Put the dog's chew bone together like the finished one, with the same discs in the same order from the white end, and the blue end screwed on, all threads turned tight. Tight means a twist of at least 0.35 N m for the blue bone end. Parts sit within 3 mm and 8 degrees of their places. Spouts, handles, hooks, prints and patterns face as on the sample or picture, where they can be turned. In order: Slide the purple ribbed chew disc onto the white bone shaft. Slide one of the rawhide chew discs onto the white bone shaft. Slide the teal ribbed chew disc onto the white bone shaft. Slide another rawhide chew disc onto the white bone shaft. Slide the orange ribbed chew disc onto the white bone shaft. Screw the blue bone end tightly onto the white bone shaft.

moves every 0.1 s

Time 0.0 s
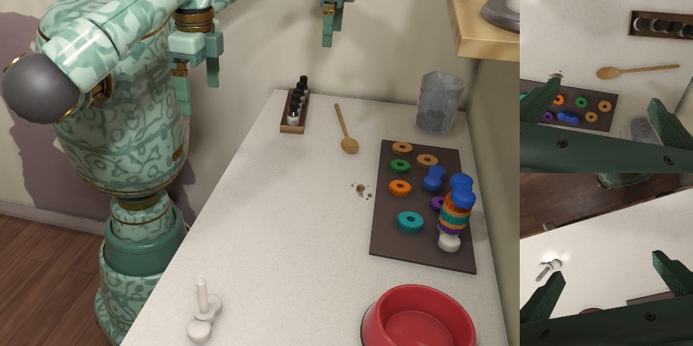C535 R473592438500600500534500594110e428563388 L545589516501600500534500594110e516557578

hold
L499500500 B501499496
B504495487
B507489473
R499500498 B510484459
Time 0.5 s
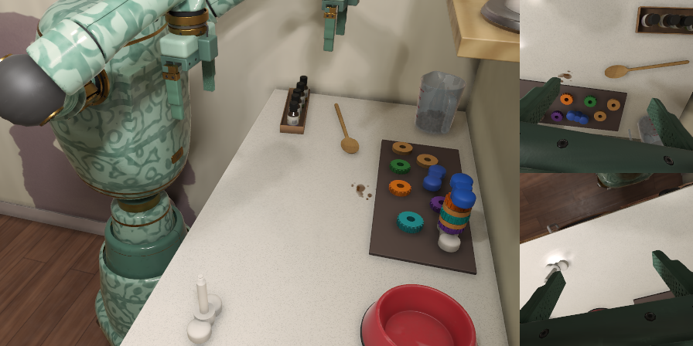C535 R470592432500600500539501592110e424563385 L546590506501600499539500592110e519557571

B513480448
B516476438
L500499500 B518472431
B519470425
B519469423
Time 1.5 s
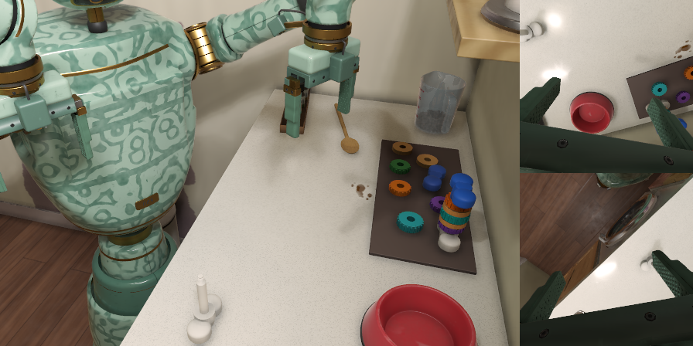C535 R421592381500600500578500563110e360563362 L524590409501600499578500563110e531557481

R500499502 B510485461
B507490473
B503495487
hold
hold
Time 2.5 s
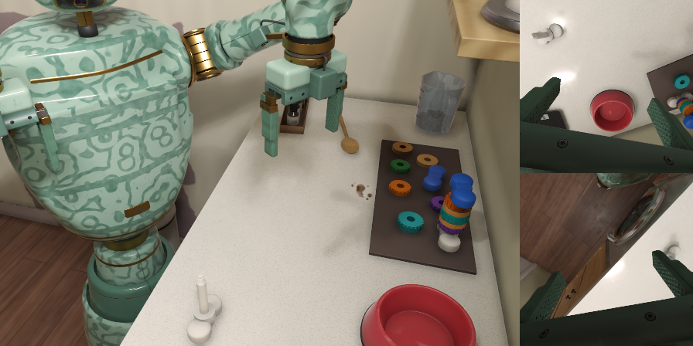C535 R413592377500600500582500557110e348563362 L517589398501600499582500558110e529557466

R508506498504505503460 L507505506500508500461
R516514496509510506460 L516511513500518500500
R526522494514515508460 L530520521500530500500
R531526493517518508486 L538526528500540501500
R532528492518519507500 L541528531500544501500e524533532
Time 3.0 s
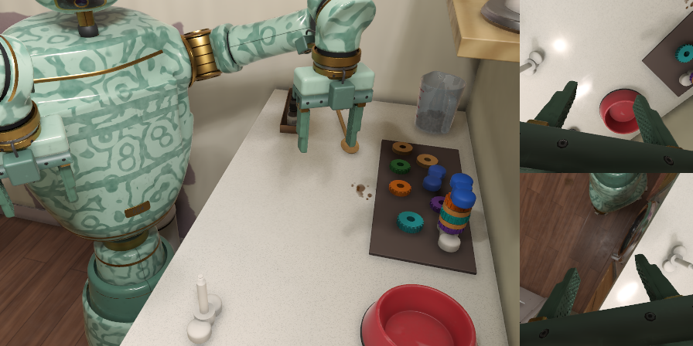C535 R425602373491597523593500537066e359568358 L530599408500600499599500512071e537567473

R531529492518519506500 L541528532500545500500e519527533
R530530493517518505500 L540528532501546499500e515523532
R530532493517518504500 L541529533503546499500e510522530
R531532493517517502500 L542529533506546496500e507516527
R530533493517517500500 L543530533508546493500e506519523
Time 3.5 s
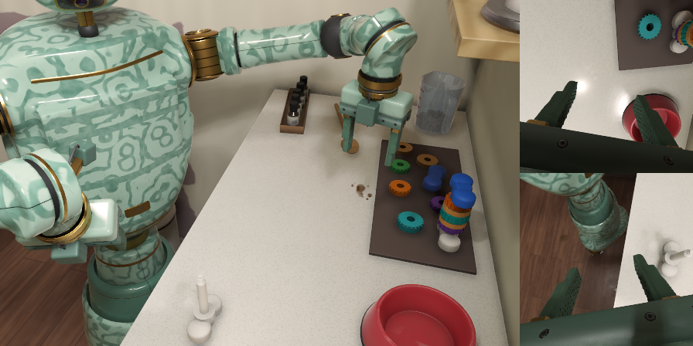C535 R441618369497583555600501505067e372583353 L553614424504600504576499435071e545580490

R529532493516517499500 L544528533509546490500e505520523
R529534493516516499500 L545529533509545487500e504526528
R530534492515516498500 L546528531506545484500e503533532
R529534493515515497500 L545528529504546484500e499538542
R527535493514515496500 L544529529501546484500e494532551
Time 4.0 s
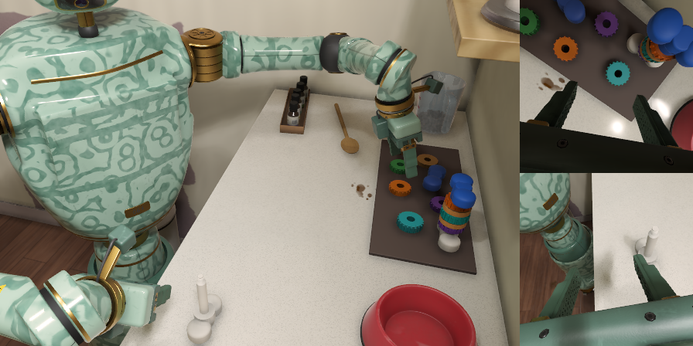C535 R456636365517564575597501477067e381602353 L577630440532595501503500400071e547595506

R527534492513515495500 L544527527498545485500
R526535493513514495500 L542526526496545487500
R526534492512513495500 L539524524495543490500
R522530492510512495500 L531519519496535493500
R517524494508510495500 L522514514497526496500
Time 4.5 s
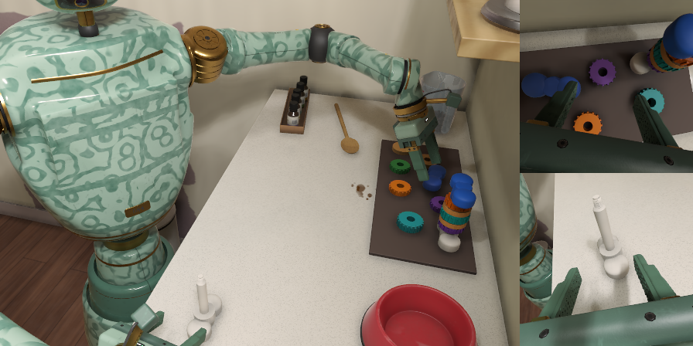C535 R469653361539545580590501456067e389617358 L596642452538587469437500423071e541599531

R510513496505506497500 L511507507498514498500
L504502503499505499500
hold
hold
hold
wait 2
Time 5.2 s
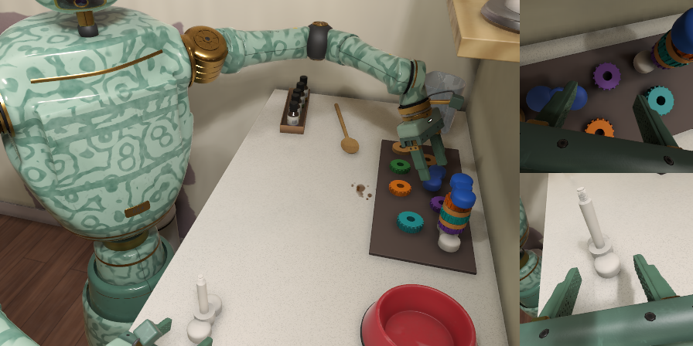C535 R471655360543542580588500453067e391620360 L598644454536586465430500428071e540598534

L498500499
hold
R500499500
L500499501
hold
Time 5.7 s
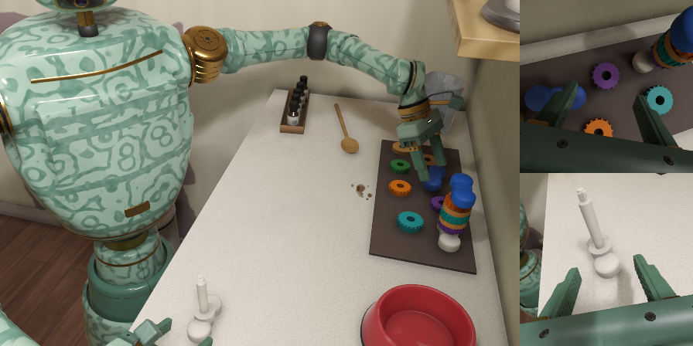C535 R471655360543542580588500453067e391620360 L598644453536586465430500428071e540598534

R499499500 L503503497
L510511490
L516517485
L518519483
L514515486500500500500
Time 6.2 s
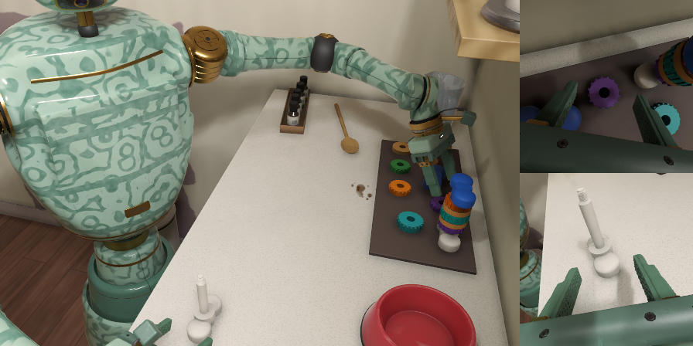C535 R471655360543542580588500453067e391620359 L604651447536587465430500428071e542603526

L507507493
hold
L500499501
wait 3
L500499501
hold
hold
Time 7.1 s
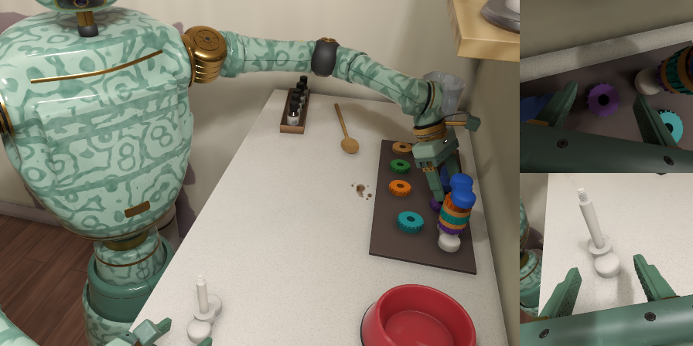C535 R471655360543542580588500453067e391620360 L606652446536587465430500428071e543605523

hold
R502504507500501500500 L499509501
R504509513 L499518501
R506513516500501500500 L499523500
R507513515 L499521500
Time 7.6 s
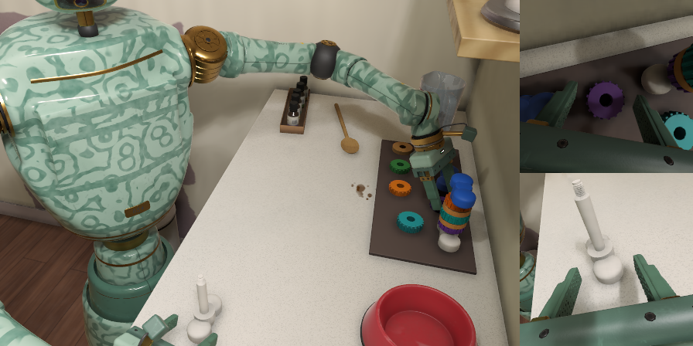C535 R473659365544542579588501452067e390623360 L606659446536587465430500428071e543606523

R506512513 L499513500
R505510511 L499505500500500500474
R503506507
hold
L500500501
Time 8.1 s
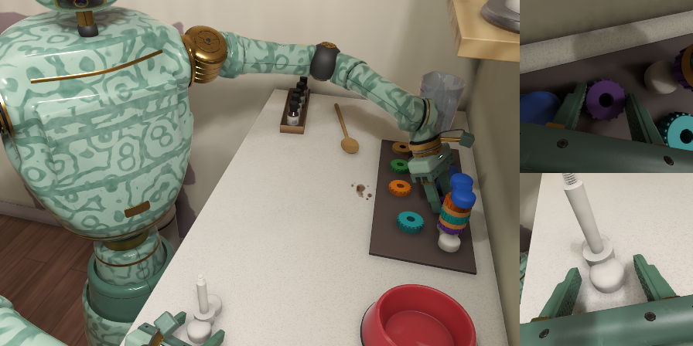C535 R475663369544542579588500452067e390626362 L605661446536587465430500428050e543607523

R499500500500501500460 L500498501
R500500500500501500460 L500488501500500500495
R500499500500500499460 L496474499500501500500
R500499500500500499460 L480464495500504500500
R499499501500500500500 L462461492500506500500
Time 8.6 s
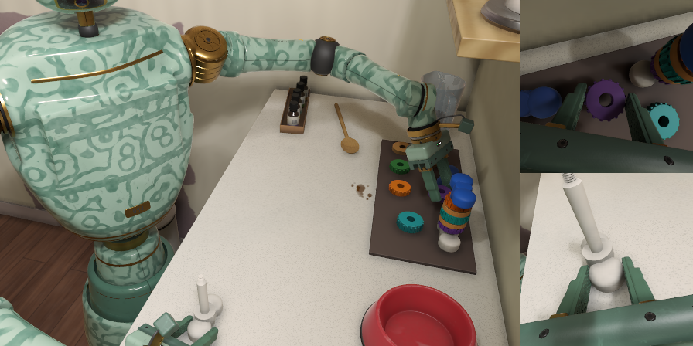C535 R475663368545542579587500451039e390626362 L600651445535587464428500431050e543604525

L448466489500508500500
L440473487500510501500
L437477485500511501500
L436478483500511501500
L435481480500512501500
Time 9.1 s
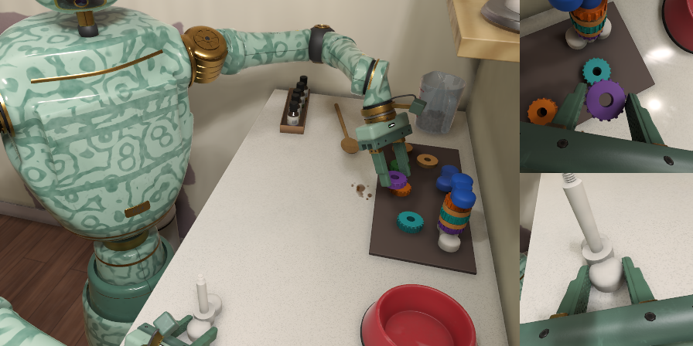C535 R475663369544542579587500451039e390626362 L569637438528586459417501444050e541599531

L435484477500512501500
L437487473500512501500
L438489470500512501500
L438491468500512500500e511508460
L438493467500512500500
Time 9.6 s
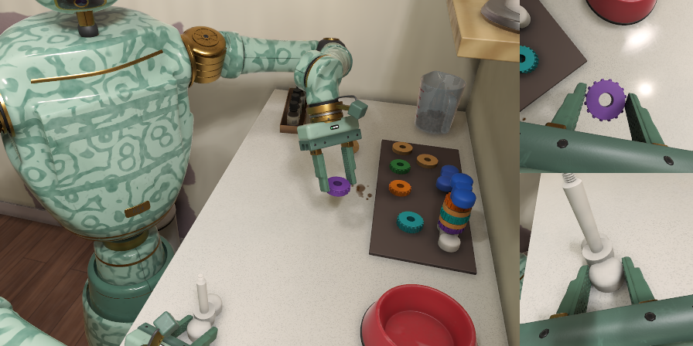C535 R475663369544542579587500451039e390626362 L536632423519587454407501463050e545603518

L440494465500512500500
L441496464500512501500
L442497463500511501500
L442497463499511500500
L442497463499512500500
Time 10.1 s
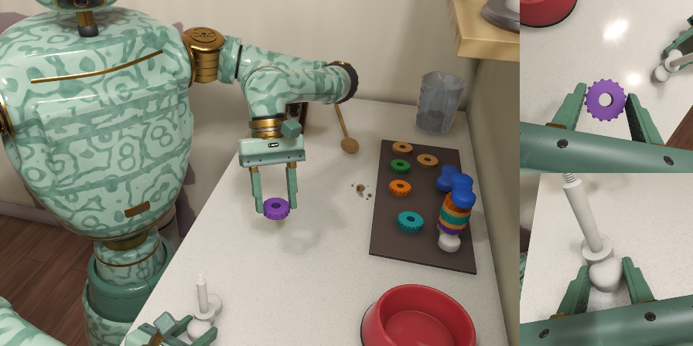C535 R475663369544542579587500451039e390626362 L505630404509587451401501483050e545605486

L442497463499512500500
L443498464500511501500
L445498466500511501500
L455497472499509501500
L469498480499506500500e481504471
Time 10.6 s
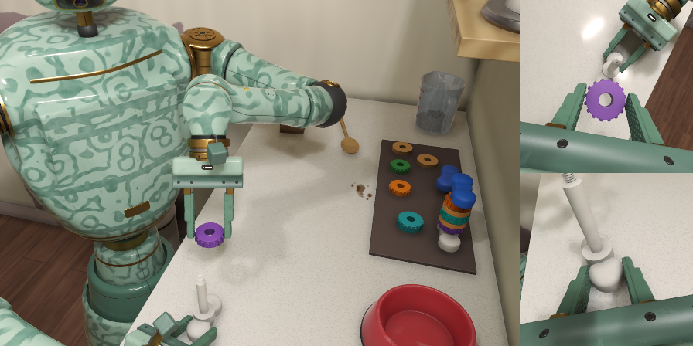C535 R475663369544542579587500451039e390626362 L478629387499587450400500501050e534604458

L485498490499503500500
L495499497
R500499500
hold
hold
L502501489
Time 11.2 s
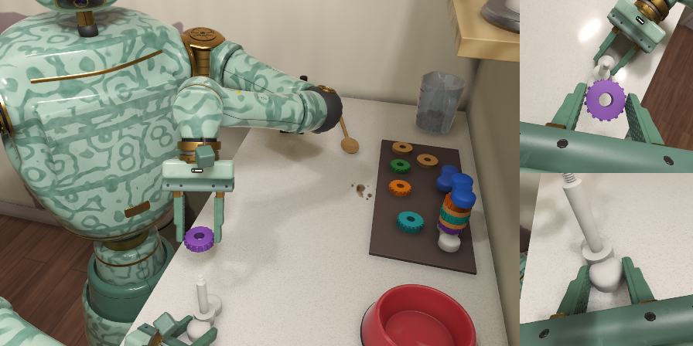C535 R475663368544542579587500451039e390626362 L476629385499587450400500503050e531605454

L503502476
L503504469
L503506470
L501510481
L500514493
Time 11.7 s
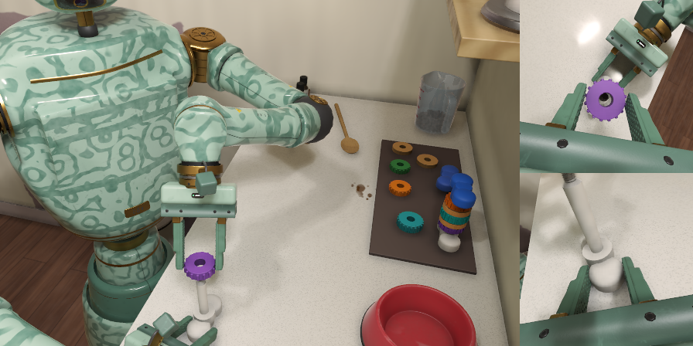C535 R475663368544542579587500451039e390626362 L477632372499587450400500503050e525608448

L500515499
L500515501
L500519501
L500524501
L500532500
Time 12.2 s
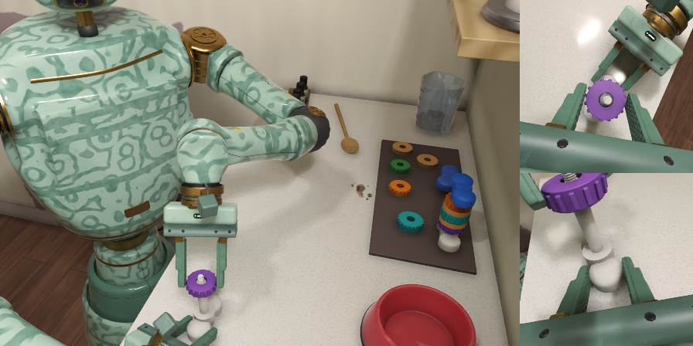C535 R475663368544542579587500451039e390626362 L477642372499587450400500503050e525616450

L500535501
L500529501
L500519501e497516506
L500510501
L500503500500500500500
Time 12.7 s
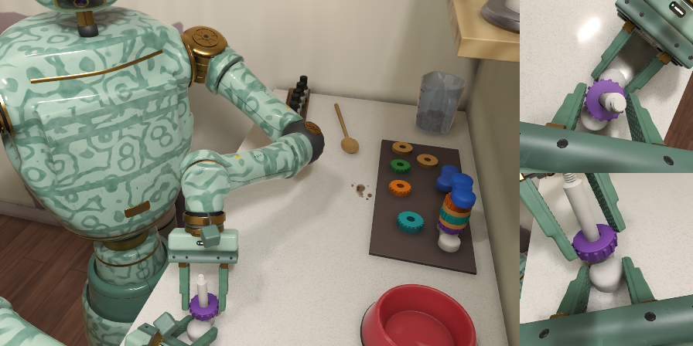C535 R475663368544542579587500451039e390626362 L477655372499587450400500503050e523625453

hold
hold
L500499501500500500515
hold
hold
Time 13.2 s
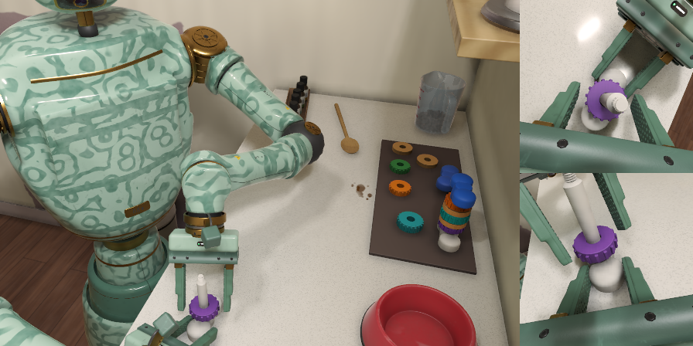C535 R475663368544542579587500451039e390626362 L478656372498587450400500503065e523625453

hold
L499494505
L500485513
L501474523
L501463533502500500500
